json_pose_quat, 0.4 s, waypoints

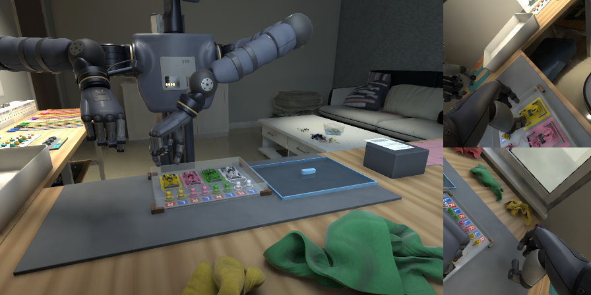R 524 -202 145, 0 0 -100, 97 26 0, 11, tips 18 28 107, 17 66 108, 6 43 74, -10 40 66, -21 39 60. L 424 -90 75, 8 0 -100, 2 100 0, 18, tips 15 -24 125, 15 -71 126, 6 -43 77, -10 -40 66, -21 -39 59. Base. Camera 1110 -147 324, -91 28 -30, 29 96 -2
{"right": {"position": [0.524, -0.202, 0.145], "rotation": [0.000, 0.608, 0.794, 0.000], "gripper": 0.011, "thumb": [0.018, 0.028, 0.107], "index": [0.017, 0.066, 0.108], "middle": [0.006, 0.043, 0.074], "ring": [-0.010, 0.040, 0.066], "little": [-0.021, 0.039, 0.060]}, "left": {"position": [0.424, -0.090, 0.075], "rotation": [0.041, 0.008, 0.999, -0.002], "gripper": 0.018, "thumb": [0.015, -0.024, 0.125], "index": [0.015, -0.071, 0.126], "middle": [0.006, -0.043, 0.077], "ring": [-0.010, -0.040, 0.066], "little": [-0.021, -0.039, 0.059]}, "base": [0.000, 0.000, 0.000]}

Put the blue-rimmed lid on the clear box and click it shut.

{"right": {"position": [0.525, -0.202, 0.144], "rotation": [0.001, 0.610, 0.792, 0.002], "gripper": 0.012, "middle": [0.006, 0.044, 0.073], "little": [-0.022, 0.039, 0.060]}, "left": {"position": [0.424, -0.090, 0.073], "rotation": [0.041, 0.006, 0.999, -0.002], "gripper": 0.096, "thumb": [0.015, 0.012, 0.123], "index": [0.023, -0.106, 0.125], "middle": [0.007, -0.101, 0.126]}}
